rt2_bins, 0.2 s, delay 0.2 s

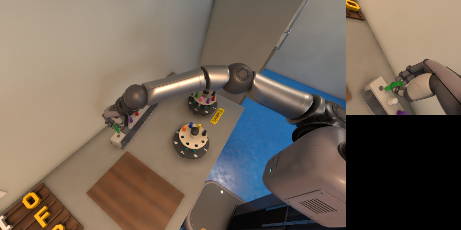R 631 155 130, 0 0 -100, 95 31 0, 6, tips 13 30 104, 20 49 105, 5 47 105, -8 34 52. Base. Camera 304 323 630, 30 -54 -79, -82 -57 8

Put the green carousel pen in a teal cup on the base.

0 98 109 132 128 129 117 255 128 128 128 128 128 128 128 128 128 128 128 127 128 128 128
